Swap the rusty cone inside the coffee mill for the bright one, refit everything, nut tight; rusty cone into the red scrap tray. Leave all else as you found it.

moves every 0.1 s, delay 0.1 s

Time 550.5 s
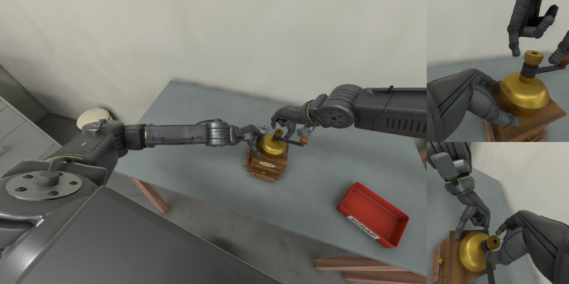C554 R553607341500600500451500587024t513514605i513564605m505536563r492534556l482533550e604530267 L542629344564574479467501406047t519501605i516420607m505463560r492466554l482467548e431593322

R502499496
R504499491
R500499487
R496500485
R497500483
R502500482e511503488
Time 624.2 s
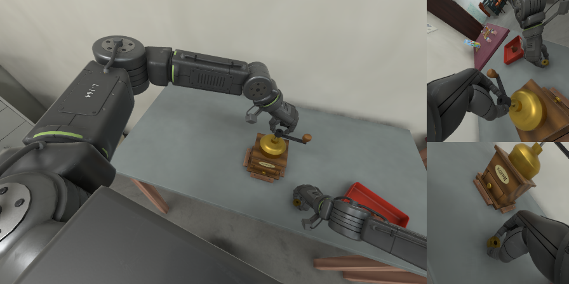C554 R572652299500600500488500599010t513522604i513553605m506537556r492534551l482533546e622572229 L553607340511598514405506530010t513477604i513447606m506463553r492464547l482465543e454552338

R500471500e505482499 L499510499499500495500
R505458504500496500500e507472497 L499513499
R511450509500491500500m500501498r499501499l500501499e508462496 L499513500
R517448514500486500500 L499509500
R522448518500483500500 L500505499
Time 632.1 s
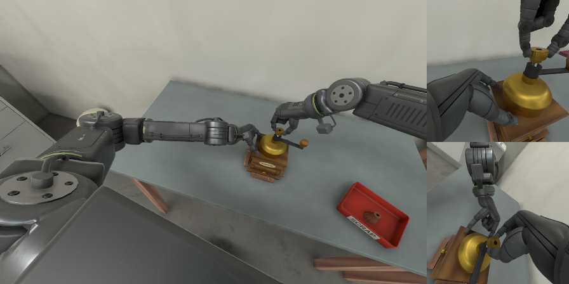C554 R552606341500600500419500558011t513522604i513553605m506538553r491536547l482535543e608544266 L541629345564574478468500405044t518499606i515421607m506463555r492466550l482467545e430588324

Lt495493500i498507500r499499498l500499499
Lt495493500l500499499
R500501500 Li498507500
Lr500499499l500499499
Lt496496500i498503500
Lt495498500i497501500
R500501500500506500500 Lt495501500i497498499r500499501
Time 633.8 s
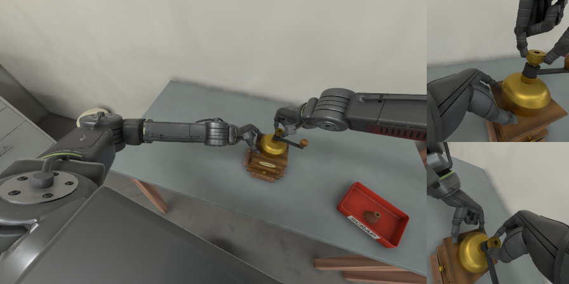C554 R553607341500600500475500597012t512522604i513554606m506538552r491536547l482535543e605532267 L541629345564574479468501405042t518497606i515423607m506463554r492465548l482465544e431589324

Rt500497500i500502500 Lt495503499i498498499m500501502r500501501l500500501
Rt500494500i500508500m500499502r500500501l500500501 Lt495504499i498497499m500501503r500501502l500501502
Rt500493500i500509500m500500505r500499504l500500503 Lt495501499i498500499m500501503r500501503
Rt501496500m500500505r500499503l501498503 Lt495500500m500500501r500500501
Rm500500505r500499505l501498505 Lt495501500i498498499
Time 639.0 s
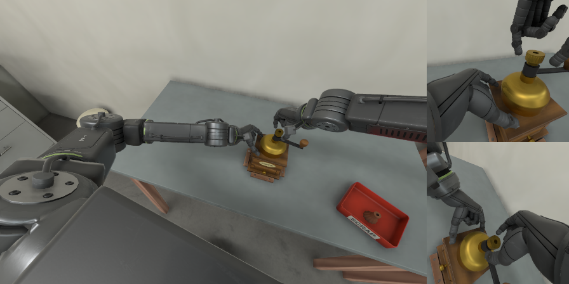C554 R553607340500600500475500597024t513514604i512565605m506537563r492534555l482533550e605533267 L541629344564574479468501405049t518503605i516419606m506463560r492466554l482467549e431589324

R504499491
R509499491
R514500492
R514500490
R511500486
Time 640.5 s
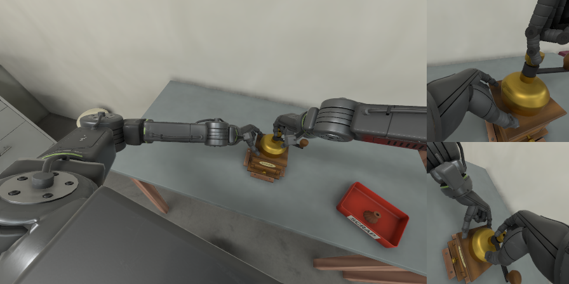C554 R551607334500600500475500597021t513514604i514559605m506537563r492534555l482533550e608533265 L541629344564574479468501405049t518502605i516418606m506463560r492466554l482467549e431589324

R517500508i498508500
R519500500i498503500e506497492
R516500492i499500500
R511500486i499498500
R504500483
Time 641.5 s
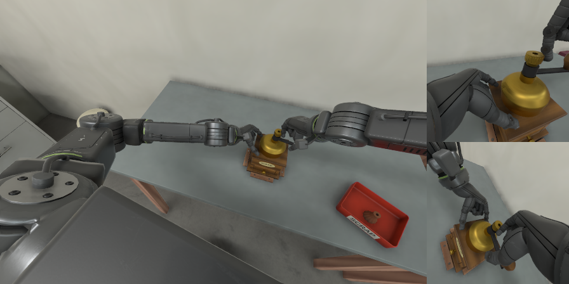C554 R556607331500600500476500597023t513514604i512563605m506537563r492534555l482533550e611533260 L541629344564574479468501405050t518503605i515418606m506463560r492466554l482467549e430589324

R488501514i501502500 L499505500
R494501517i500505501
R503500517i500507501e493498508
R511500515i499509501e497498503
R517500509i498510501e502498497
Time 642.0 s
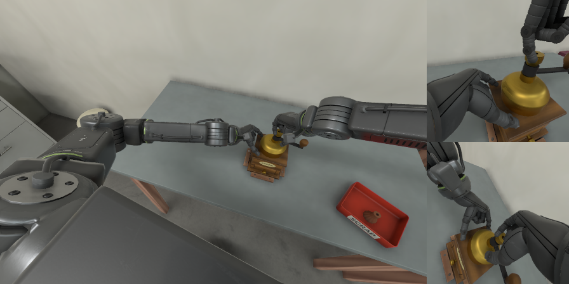C554 R551607336500600500475500597021t513514604i515559604m506537563r492534555l482533550e607534265 L541629344564574479468501405050t519503605i516418606m506463560r492466554l482467549e431589324

R520501501e506498492
R517500492i498501500e509498488
R512500486i499498500
R503500483i500496500
R497500483i500495500
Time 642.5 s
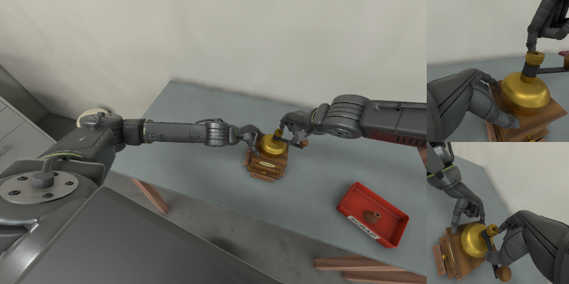C554 R558607335500600500475500597026t513514604i512570605m506537563r492534555l482533550e609532262 L541629344564574479468501405050t518503605i516418606m506463560r492466554l482467549e430589324

R489500486i501495500
R484500491i502496500
R481500499i502498500
R483501507
R488501514
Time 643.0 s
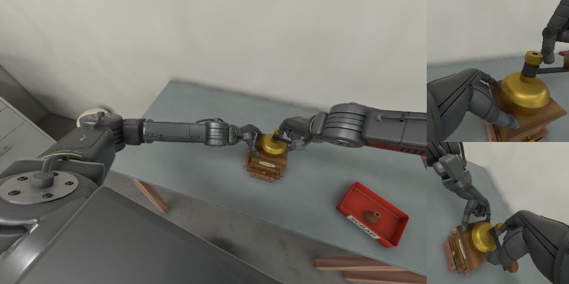C554 R554607331500600500476500597022t513514604i513562605m506537563r492534555l482533550e610533261 L541629344564574479468501405050t518503605i516418606m506463560r492466554l482467549e430589324

R495500519i500504500
R502501522i499506501
R507502524i499508501e491499510
R508502517i498507501e495500506
Re497499503
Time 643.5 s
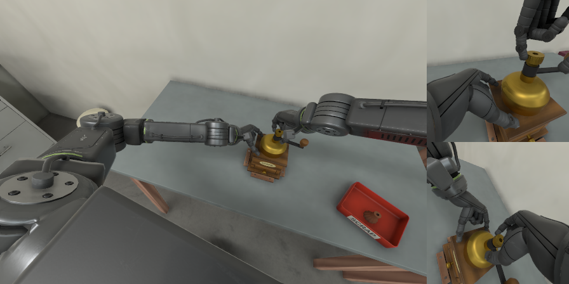C554 R552608339500600499475500597024t513514604i514564606m506537563r492534555l482533550e606534266 L541629344564574479468501405050t518503605i516418606m506463560r492466554l482467549e431589324

Ri499499499
hold
R500500500
R501500499
R501499495
R503498491
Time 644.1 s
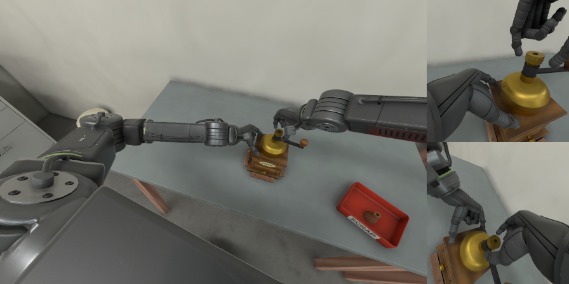C554 R553608340500600500475500597024t513514604i512565605m506537563r492534555l482533550e605533267 L541629344564574479468501405050t518503605i516418606m506463560r492466554l482467549e431589324

R508498491
R514499493
R514500490
R511500486i501497500
R504500483i501496501
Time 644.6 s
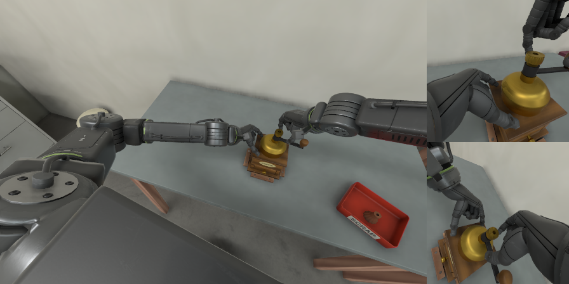C554 R557607337500600500475500597025t513514604i512567605m506537563r492534555l482533550e609533263 L541629344564574479468501405050t518503605i516418606m506463560r492466554l482467549e431589324

R497500483
R489500486
R484500491i502496500
R482500499
R482501507
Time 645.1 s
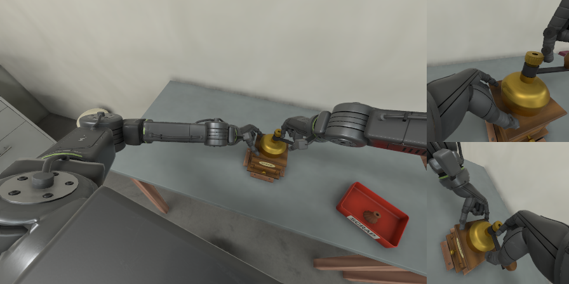C554 R556607331500600500476500597023t513514604i512562606m506537563r492534555l482533550e611533260 L541629344564574479468501405050t518503605i516418606m506463560r492466554l482467549e430589324

R485501516i500502500e486498517
R490500520i500504500
R500501523i499506500
R509501522i499506500
R511502514i499503500
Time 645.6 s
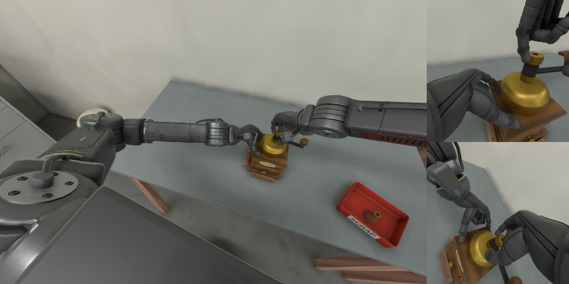C554 R551608337500600500475500597023t513514604i514563605m506537563r492534555l482533550e606533266 L541629344564574479468501405050t518503605i516418606m506463560r492466554l482467549e431589324

Ri500501500
R502500501i500499500
hold
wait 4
R499501499
hold
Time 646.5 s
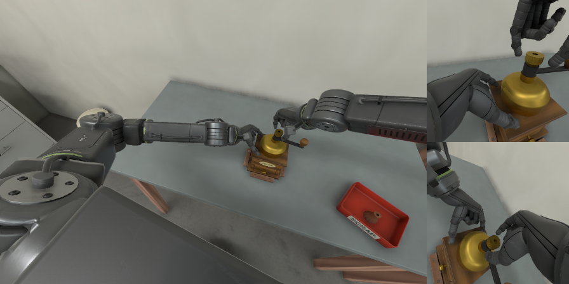C554 R553608341500600500475500597024t513514604i513565605m506537563r492534555l482533550e605534267 L541629344564574479468501405050t518503605i516418606m506463560r492466554l482467549e431589324

hold
hold
R500500500500486500500t500502500i500498500
R500500499500473500500t500506499i500494499m500500499
R500499500500462500500t500501500i500498500m499500500
R500499501500457500500t500508499i501493499m500500499r500500499e512538495
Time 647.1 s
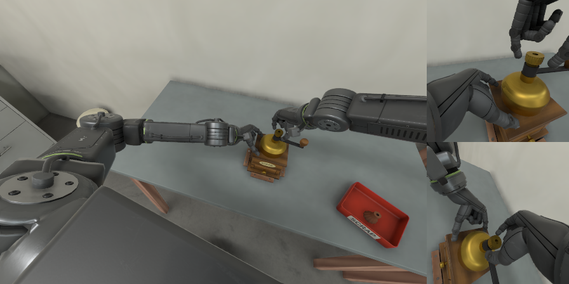C554 R553608340500600499461501592021t513516604i513563605m506537562r492534555l482533550e606534267 L541629344564574479468501405050t518503605i516418606m506463560r492466554l482467549e431589324

R500499501501451500500t500498501i500502501m500500501r500501500e509556500
R501500499500445501500r500501500
R500500499500443502500t499501501i499498501r500500501
R498499499500448502500t500505500i500495500
R498499499501460501500i500493500
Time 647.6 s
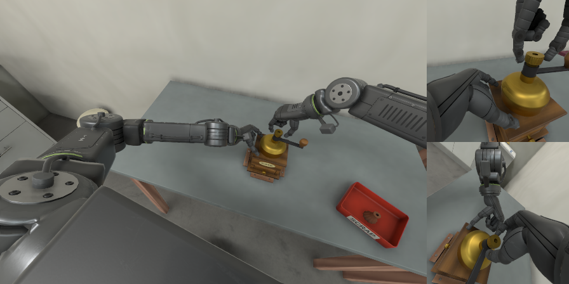C554 R553608341501600499408501540019t513517605i513561606m505536563r492534555l482533550e606553268 L541629344564574479468501405050t518503605i516418606m506463560r492466554l482467549e430589324

R499499499501477500500t500506500i500493500m500500499
Ri500494500
Rt500502499i500496499
R500500500500499500500t500511497i502486496m500500499r500500498l500500499
Rt501520493i504478491m500500497l500500498
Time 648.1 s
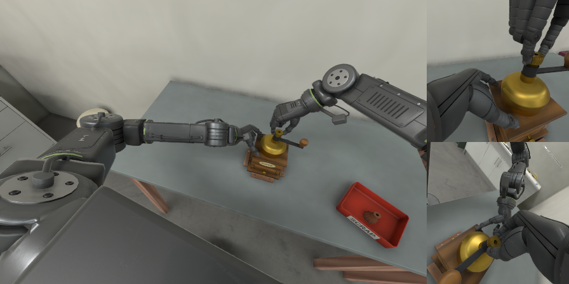C554 R553608341500600500400500505011t513522605i512555606m506536562r492534556l482533550e601557273 L541629344564574479468501405050t518503605i516418606m506463560r492466554l482467549e431589324

R500500500500505500500t502525490i505474488r500500497l501500498
R501500500500516500500m500500497l501501498e510495491
R501500499500530499500t502526490i505475489m500500497r500500498l501501498
R501500499500544499500r500500498l500500498
R501500500500553500500i505475489m500500497r500500498l500500498e519471480 Le500501500
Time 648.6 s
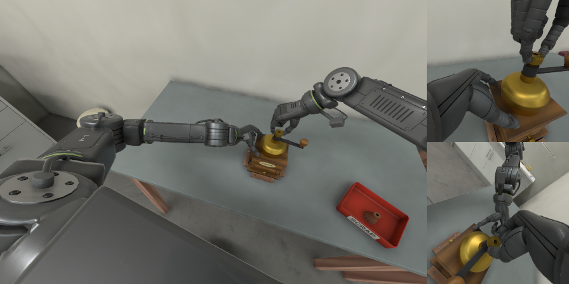C554 R553608341500600500402500522009t513523604i513553605m506537558r492534553l483534547e604555271 L541630344564574479468501405050t518503605i516418606m506463560r492466554l482467549e431589324

R501500500501555501500
R501500499501553501500m500500497r500500498l500500498
R500500499501552501500e499475498
R500500499500553501500
R501500499501556500500m500501499r500501498l500501499
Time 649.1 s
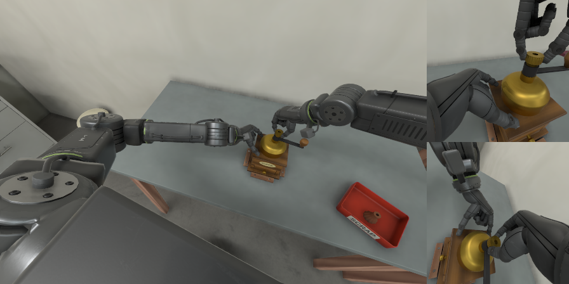C554 R553608341501600499449501586009t511524604i513553605m506537554r492534550l482534544e609541265 L541629344564574479468501405050t519503605i516418606m506463560r492466554l482467549e431589324

R501500500501558500500
R501500500502559500500t506524491m500501499e476500524
R500500499501559500500e466487529
R500500499501553499500e458475530
R500500499500545499500t508525491r500501499l500501499e457471526
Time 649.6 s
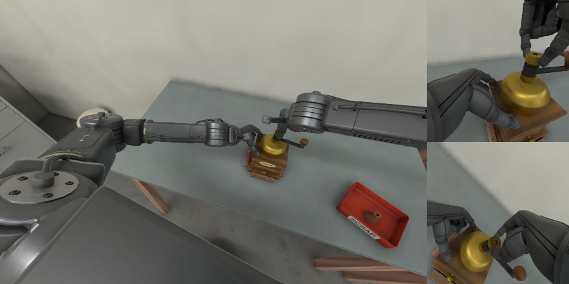C554 R553608341499600500534501594009t510524604i513553605m506538553r492535548l482534543e601540273 L541629344564574479468501405050t518503605i516418606m506463560r492466554l482467549e431589324

R501499499500530498500
Re482489509
R501500498
Rt512525490r499501500
hold
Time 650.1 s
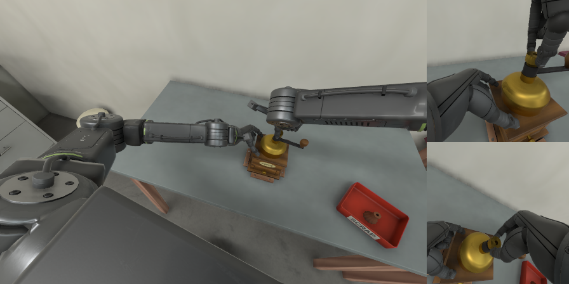C554 R553608341500600501570499572009t508524604i513553605m506538553r492535547l482535542e590532279 L541630344564574479468501405050t518503605i516418606m506463560r492466554l482467549e431589324

R500500498500501500500
R500500498500511500500e486491505
R500500498499525501500e470484511
R500500499499535500500e458480514
R499500499500538500500t512525490e460489514
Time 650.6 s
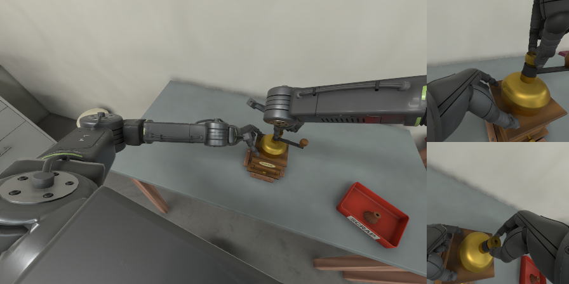C554 R553608341500600501578500562009t509524604i513553605m506538553r491536547l482535542e585529281 L541629344564574479468501405050t518503605i516418606m506463560r492466554l482467549e430589324

R499499499500528500500
R499500498500515500500t515525490
R500500498
hold
Rt517526489i504476489
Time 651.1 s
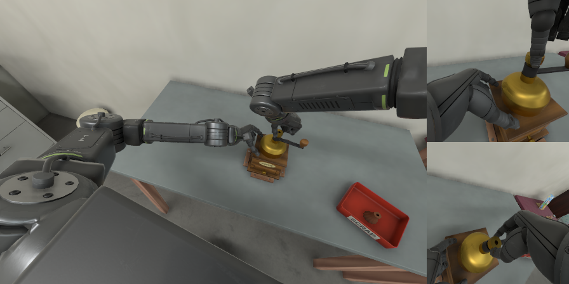C554 R553608341500600501595500531009t507524604i514553606m506538553r491536547l482535542e575526285 L541629344564574479468501405050t518504605i516418606m506463560r492466554l482467549e431589324

R499500498499501500500t515522492i503479492
R499499499t507510498i501491497 L500502499t494501500m500500501
Rt499500500i499500500 L499498499t494503499i497497499r500500501
Rt499499500i499501500 L495495501t495504499i497496499m500500502l500500501
Rt500498500i499501500 L488492503t496504499i498496499
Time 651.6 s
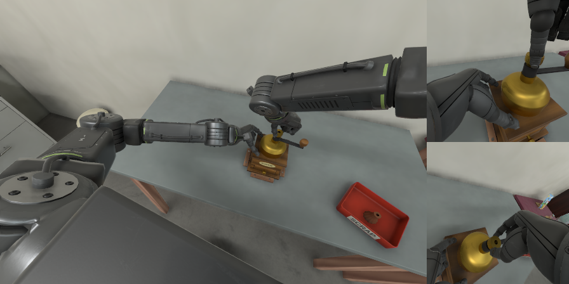C554 R553608341500600500595500531010t507524604i514554606m506538553r491536547l482535542e574526285 L541629344564574479468500405051t517504605i515417606m506463561r492466554l482467549e431589324

R500499498t501498500i500502500 L476485507500497500500t497503499i498498499
Rt502496500i500504500 L464479512500493501500t499501500i499500500r500500501
Rt504491500i500510499m500499504r500500503l500499501 L458476515500487501500e468479494
Rt504492500i499509499m500498506r500498505l501498504 L458477516500482502500
R501496499t504495500i499506499m500499507r500499503l501497504 L461479516500480502500
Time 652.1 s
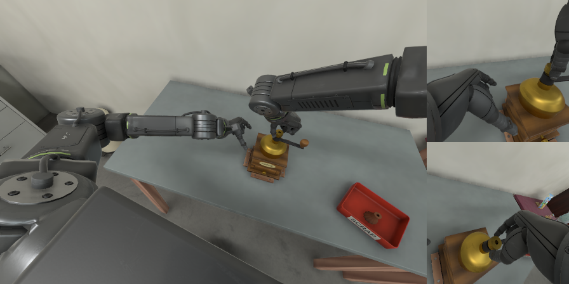C554 R553608340500600500595500530018t508518604i514559606m506538553r491536548l482535543e575526284 L529623348565575484476500403057t512508604i512414605m506463563r492466556l482467550e421583322

R501490498i499501500m499500505r500499504l500499505 L464481515500479502500
R502480498501500500500m499500504r500499504e497483494 L471484512501483501500
R504470496502500501500t501500500e497473490 L479489508501488501500
R516468490506499502500m500500501l501500501e509464479 L489494503500493501500
R530473481511497505500l501500501e530465468 L496497500500497500500
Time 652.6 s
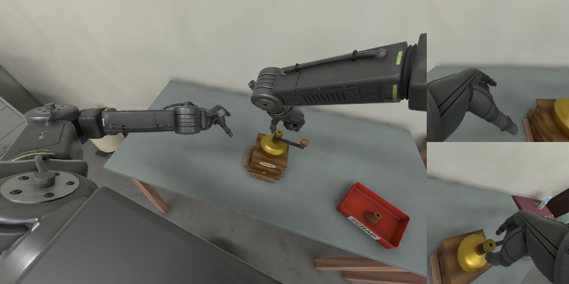C554 R553602340500600501595500530025t512513604i513565605m505536562r491534555l481533549e574521282 L514615356565576502503500400057t513508604i512414605m506463563r492466556l482467550e412577319

R543483474516495507500e546472459 L500498499
R549490470518495508500l500500501
R550494469518494509500e566501447
R549495469518494509500e576523440
R548496470519494508500e576539432 L500500499
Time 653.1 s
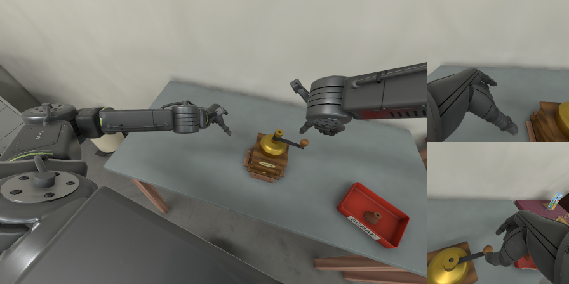C554 R571594331489597524593502537025t512513604i512565605m505536562r491534555l482533550e595510264 L513614356565576504506500400057t513508604i512414605m506463563r492466556l482467550e411577319

R546496471518495507500e566548427
R538497476515497506500e547545436
R527497483511498504500e530537451
R515499491506499502500e515524473
hold
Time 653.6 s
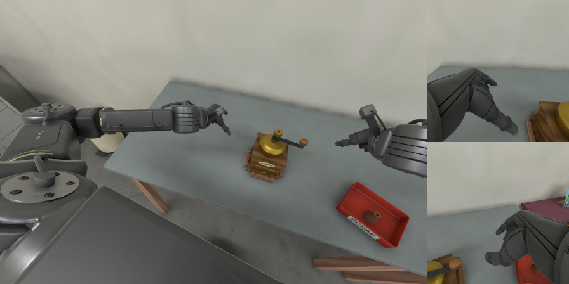C554 R588592321476586546590501544025t512513604i512565605m505536562r491534555l482533550e621528235 L513614356565576504506500400057t513508604i512414605m506463563r492466556l482467550e411577319

R501500499
hold
hold
hold
hold
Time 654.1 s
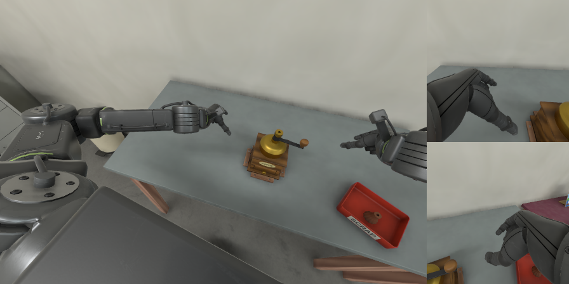C554 R590592320476585547590501544025t512513604i512565605m505536562r491534555l482533550e623530231 L513614356565576504506500400057t513508604i512414605m506463563r492466556l482467550e411577319

hold
R500499499 L500500499
hold
hold
hold
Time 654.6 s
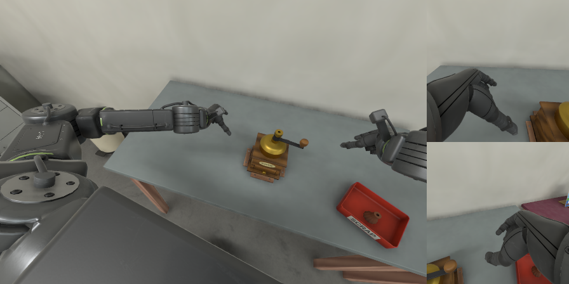C554 R590592320476585547590501544025t512513604i512565605m505536562r491534555l482533550e623530231 L513614356565576504506500400057t513508604i512414605m506463563r492466556l482467550e411577319

hold
L500499499
done
